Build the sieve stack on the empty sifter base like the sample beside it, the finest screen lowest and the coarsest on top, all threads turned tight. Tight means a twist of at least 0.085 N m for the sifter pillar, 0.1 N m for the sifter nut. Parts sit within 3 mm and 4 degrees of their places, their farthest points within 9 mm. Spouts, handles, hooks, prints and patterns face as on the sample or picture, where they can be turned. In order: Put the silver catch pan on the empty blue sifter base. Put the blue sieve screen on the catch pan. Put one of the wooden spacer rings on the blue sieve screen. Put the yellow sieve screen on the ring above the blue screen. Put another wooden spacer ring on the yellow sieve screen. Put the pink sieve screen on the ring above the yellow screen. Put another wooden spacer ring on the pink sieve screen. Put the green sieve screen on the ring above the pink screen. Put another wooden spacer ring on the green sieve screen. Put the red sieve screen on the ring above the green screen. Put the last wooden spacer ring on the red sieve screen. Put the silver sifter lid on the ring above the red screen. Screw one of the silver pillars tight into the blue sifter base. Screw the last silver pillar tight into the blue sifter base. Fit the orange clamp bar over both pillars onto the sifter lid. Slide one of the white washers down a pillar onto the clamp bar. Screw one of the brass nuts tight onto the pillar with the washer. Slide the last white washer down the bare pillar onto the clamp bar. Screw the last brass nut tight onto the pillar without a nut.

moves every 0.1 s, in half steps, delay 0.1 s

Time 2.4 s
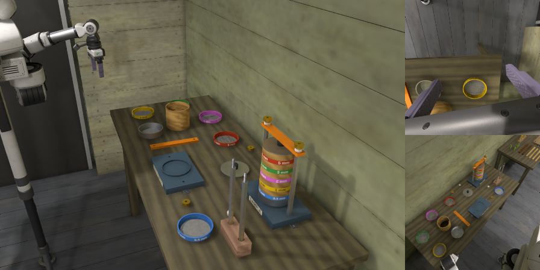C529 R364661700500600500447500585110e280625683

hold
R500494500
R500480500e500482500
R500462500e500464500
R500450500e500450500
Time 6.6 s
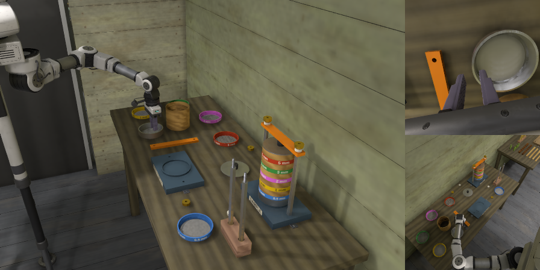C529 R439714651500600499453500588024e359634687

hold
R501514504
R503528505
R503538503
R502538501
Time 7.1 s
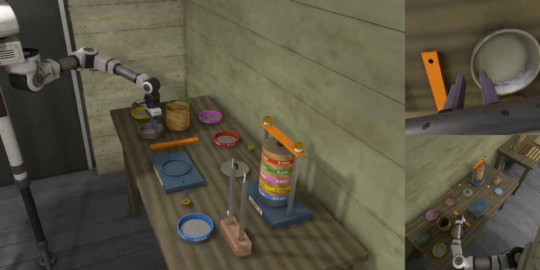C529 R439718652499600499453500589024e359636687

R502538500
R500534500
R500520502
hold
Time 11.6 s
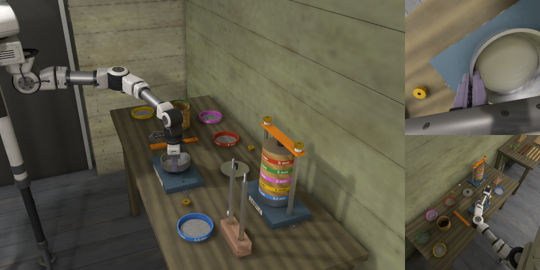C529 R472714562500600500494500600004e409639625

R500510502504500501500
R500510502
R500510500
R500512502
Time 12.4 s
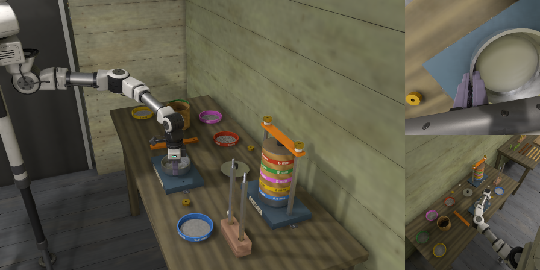C529 R472718563499600501494498600004e409641624

hold
hold
R498498500
R500484500
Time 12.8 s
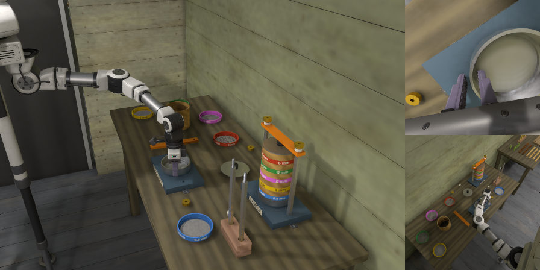C529 R472719563499600502494498600020e409641624

R500468500
R500446500
R498430500
R500410500498500500500
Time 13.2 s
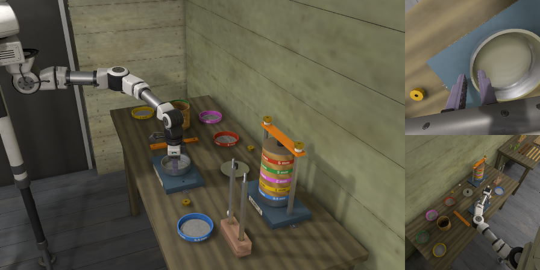C529 R472713563499600502494498600020e409638625

R500394500
R500386500
R498384500
R500384500500500500500
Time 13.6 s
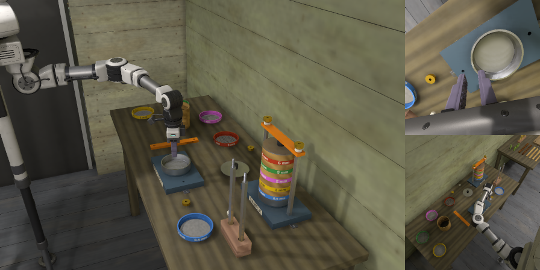C529 R472693563499600501494499600020e409628627

R500386500498500499500
R498392500
R498400500
R500422498
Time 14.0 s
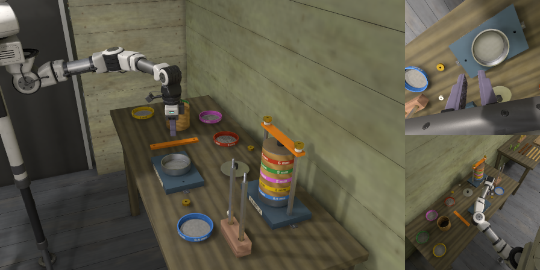C529 R472670563500600500494500600020e408617627

R500448500
R500476500
R500492502
R500500500
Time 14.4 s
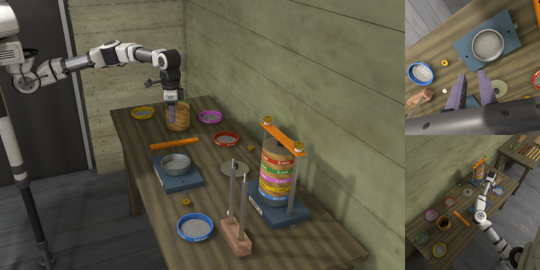C529 R472658563500600500494500600020e407611625

hold
hold
B501499500
B504495500
B508489500
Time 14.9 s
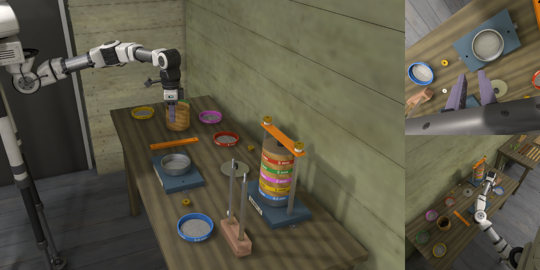C529 R472658563500600500494500600020e407611625

B512483500
B516477500
B520472500
B524467500
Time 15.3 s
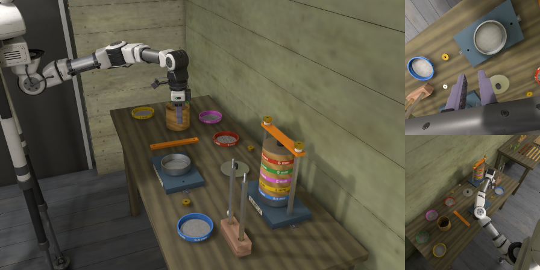C529 R480658560500600500494500600020e414611622

B527464500
B529460500
B531458500
B532456501
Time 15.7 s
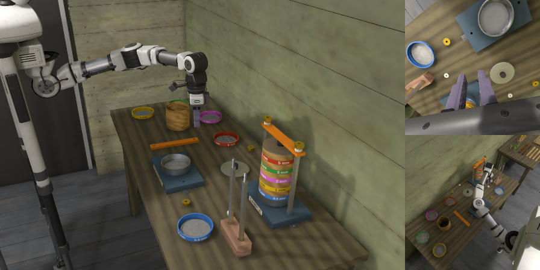C529 R497658553500600500494500600020e430611615

B533455501
B533454500
B533454500
B531456500
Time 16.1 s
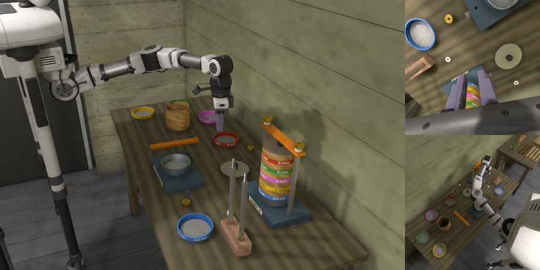C529 R518658544500600500494500600020e451611607

B530459500
B528462500
B526465500
B522469500
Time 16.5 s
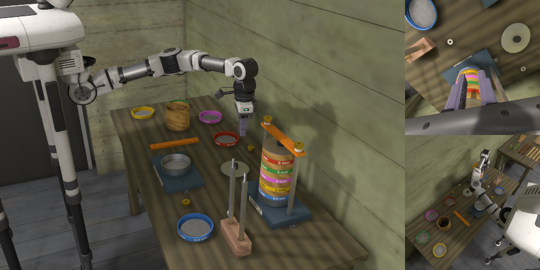C529 R537658537500600500494500600020e470611599

B519474500
B515479500
B511485500
B506491500
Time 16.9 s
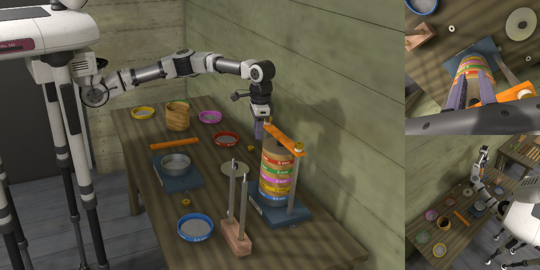C529 R548658532500600500494500600020e483611594

hold
hold
hold
hold
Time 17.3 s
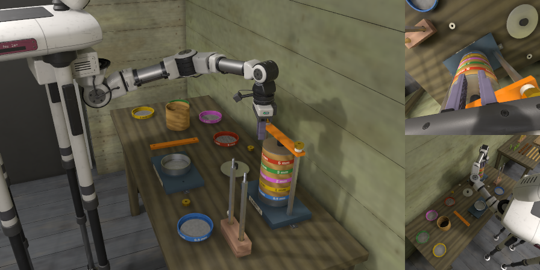C529 R550658531500600500494500600020e485611593

hold
hold
R498484499
R491476496500498500504
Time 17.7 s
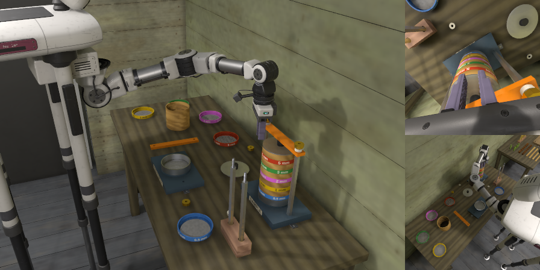C529 R550658531500600500494500600020e485611593

R466492487500494500500
R440524479500490500500
R424552475500488500500
R419566472500488500500
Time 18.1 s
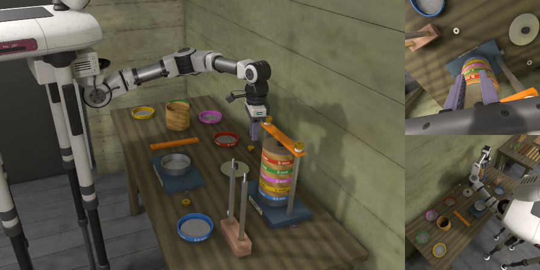C529 R542658528500600500489500599024e484610596

R419572470500486502500
R419574468500486502500
R420574465500486500500
R423574462498486500500
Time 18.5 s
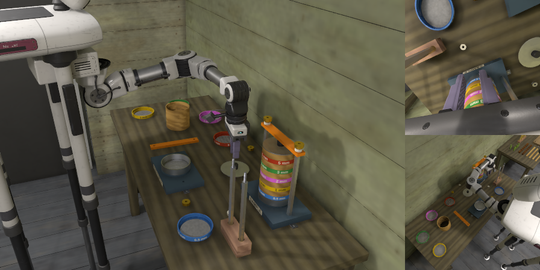C529 R526673522500600500480500598024e484614601

R426574458498486500500
R431574452500486502500
R436576445500486502500
R441576440500486500500
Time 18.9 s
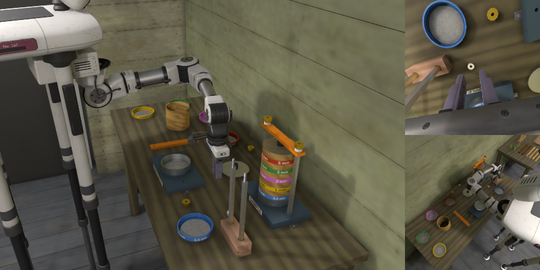C529 R511688513500600500470500595024e485620599

R450574434498486500500
R458572426498488500500
R471570419500488500500
R480568412500488500500
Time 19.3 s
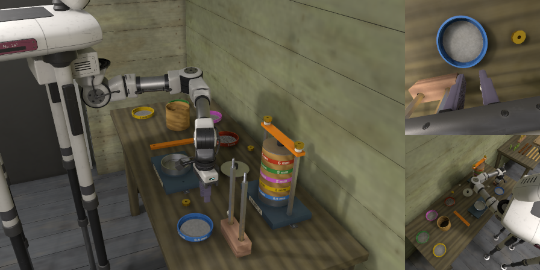C529 R502703499500600500461500592024e488627589

R494560413500488500500
R502554419498490500500
R506546447
R504538474
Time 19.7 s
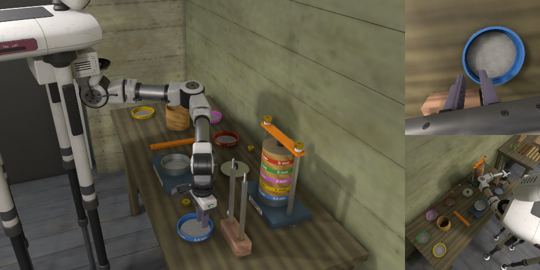C529 R500715482500600500454500589024e490635571

R503522493
hold
hold
hold
R501508498
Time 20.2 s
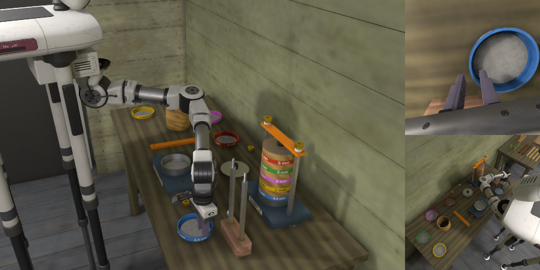C529 R501719480500600500454500589024e489638567

R501518496
R501526496
R501528498
R500526500
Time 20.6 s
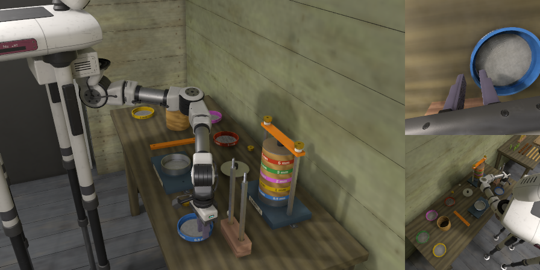C529 R501722480500600500454500589024e489640566

R500522500
R500514500
hold
hold
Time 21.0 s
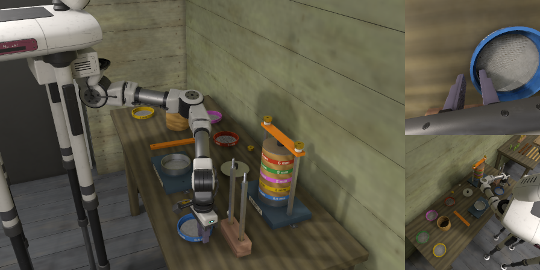C529 R501726480500600500454500589024e489642565

R500500500500498500476
hold
hold
hold
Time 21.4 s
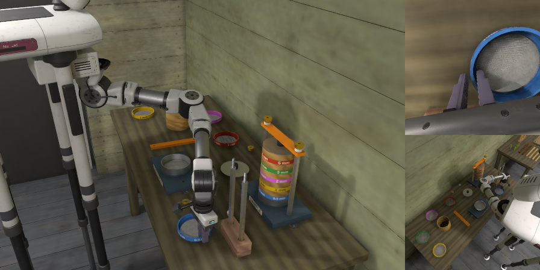C529 R501726480500600500454500589009e489642565

hold
hold
R500496500
R500484500
R501468504
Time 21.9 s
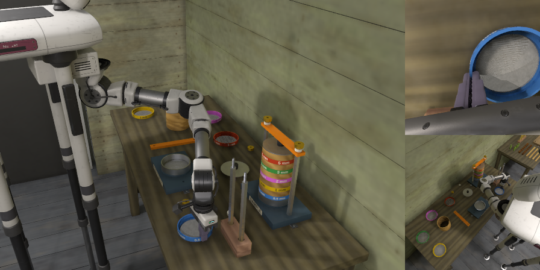C529 R501726480500600500454500589002e489642565

R498444517500496500500
R495430538500490500500
R489438568502480500500
R487460593502474501500
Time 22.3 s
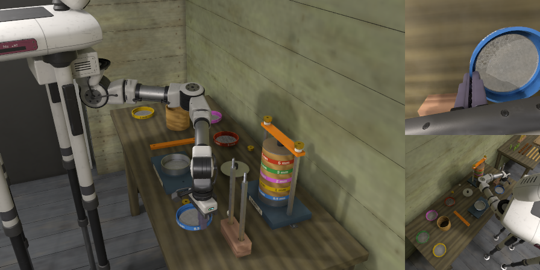C529 R500715484501600499450501586002e490637570

R486478608500470502500e492484607
R485486610500468502500e485490612
R485488612500468500500
R485488612502468500500
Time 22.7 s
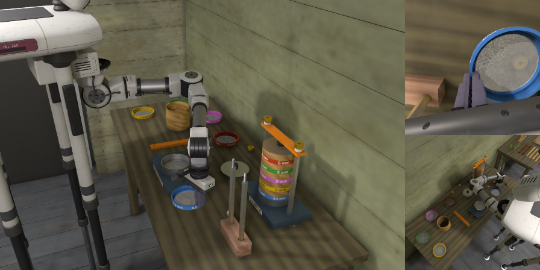C529 R497710505500600499433501574002e488632591

R485490612502468501500
R483490611500468502500
R485488610500468502500
R485488612500468502500
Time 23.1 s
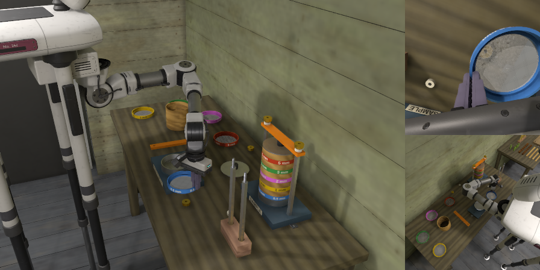C529 R493708528501600499418501557002e481629612

R485488612502468501500
R483488611502468500500
R483488611502468500500
R485488610500468500500
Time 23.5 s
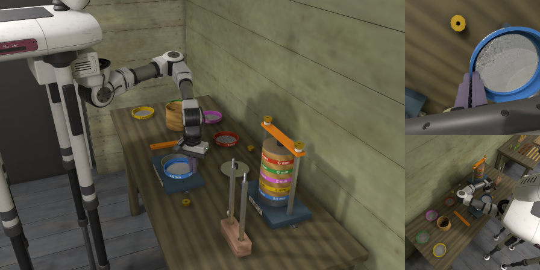C529 R490705550501600500407501537002e468625632

R486488608500470502500
R487490602500472502500e409492568
R488504579500478502500e431502547
R493518551500484500500
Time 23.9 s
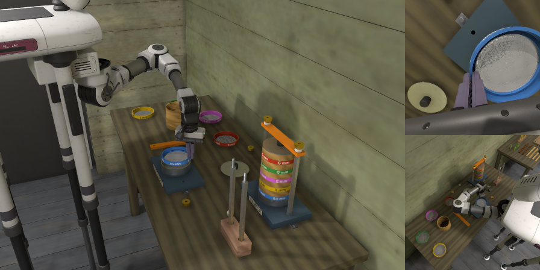C529 R487703571500600499402500517002e449621648

R497524523
R500520508
R500514500
R500512498
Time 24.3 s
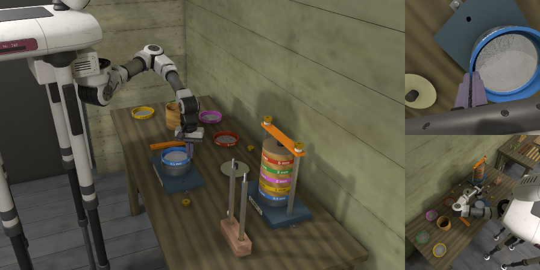C529 R486707576500600499401501513002e444623652

hold
hold
hold
R498502500
R498506499
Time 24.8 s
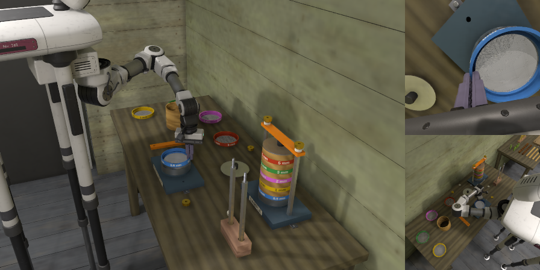C529 R486709576501600499401501513002e444624652

R498510499
R500510498
R500512500
R500512500500500500518
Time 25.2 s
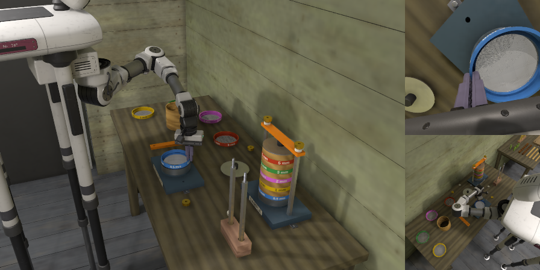C529 R486711575501600499401501513002e444625652

hold
hold
hold
hold
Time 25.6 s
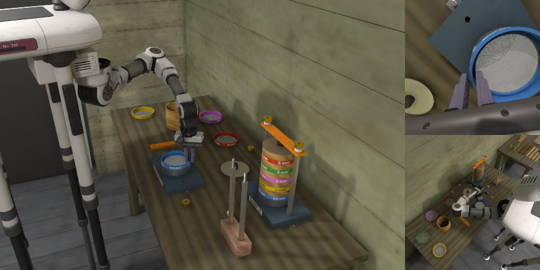C529 R486712575500600499401501513019e445626651

hold
R500498500
R500486500
R499470504
R497452523
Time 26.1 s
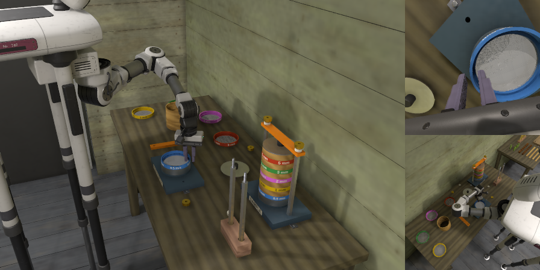C529 R486710575501600499401501513020e444625651

R497446548500498500504
R497458577
R497476601500498502500
R498488613500498502500
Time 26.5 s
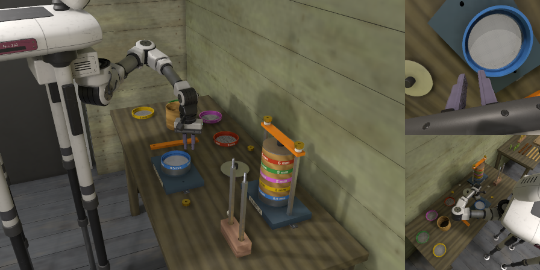C529 R485701587501600499401501512020e435619655

R496490616
R496490616502498500500
R496488614502496500500
R496488614
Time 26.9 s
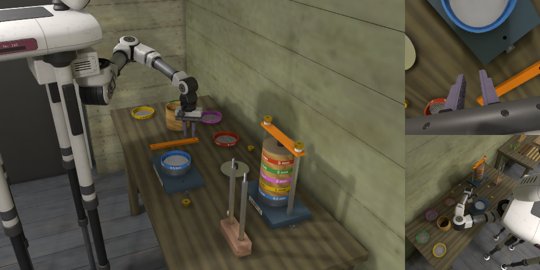C529 R484699610500600500401500511024e416616661

R496488614500498500500
R496488616500498500500
R498488615
R498488613500496500500
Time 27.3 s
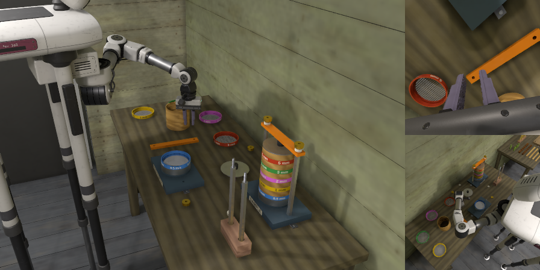C529 R483696633500600499400500509024e402615662

R496490614
R496490616
R496488616502498500500
R498488613
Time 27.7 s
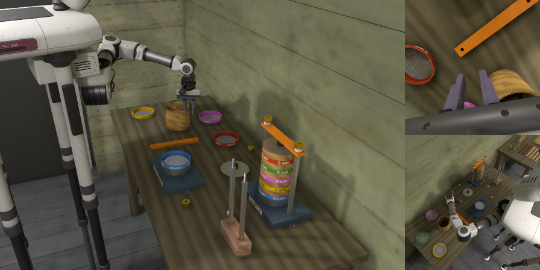C529 R482694656500600499400500507024e395615662

R497488612502498500500
R496490608500498500500
R496494599500496500500
R497508568
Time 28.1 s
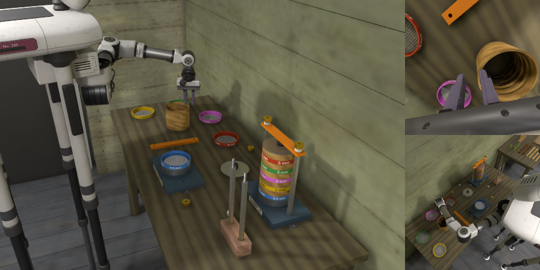C529 R481692678500600499400500505024e393617662

R500522537
R501520512
R501508504
hold
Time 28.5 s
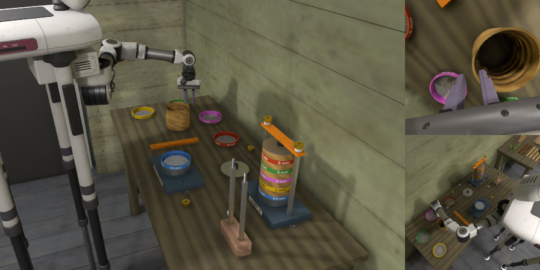C529 R481695686500600499400500504024e395620663

hold
R498510500
R496522499
R496532499
R498532500
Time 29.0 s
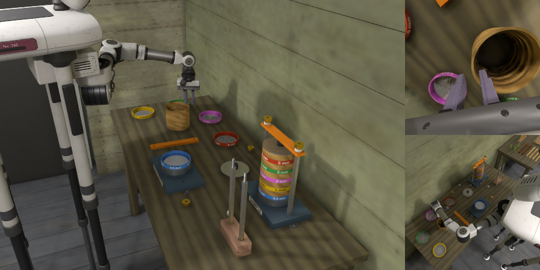C529 R480697686500600499400500504024e395620663

R500530500
R500526500
R500518500
hold
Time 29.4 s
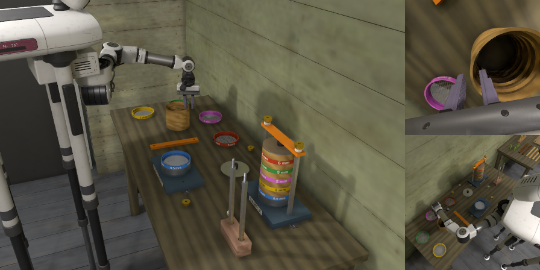C529 R480703685500600499400500504024e395624663

hold
R500498500500500500476
hold
hold
hold
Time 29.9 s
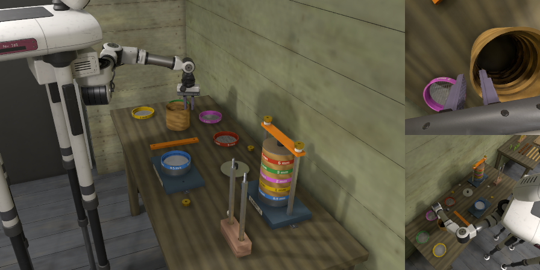C529 R480704686500600499400500504018e395624663

hold
hold
R500498500
R500484500
R499468496
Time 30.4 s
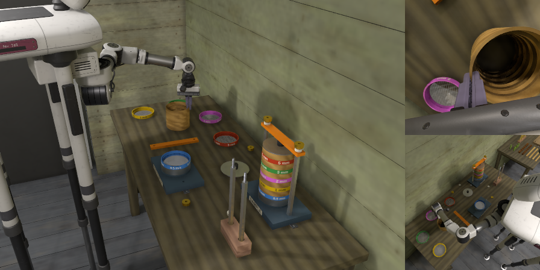C529 R480704686500600499400500505002e395624663

R499452478
R502450454500498500500
R504466421500496500500
R505490396500494502500
